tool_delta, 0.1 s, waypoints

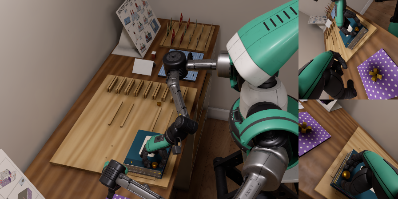R 24 1046 1004, 0 100 1, -98 0 19, 29, tips 15 25 124, 24 69 126, 6 69 125, -10 41 64, -22 40 58. L -112 984 833, -29 95 8, -27 -1 -96, 18, tips 17 -23 107, 17 -70 108, 6 -44 74, -10 -40 66, -21 -39 59. Base. Camera 1923, 0 60 80, 100 0 0

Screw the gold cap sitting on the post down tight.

R500499500501499431499t500500500i500500500m500499500r500500502l501500501 L500499500500500500499t500500500i501500500m500500500r500500499l500500499 B500500500
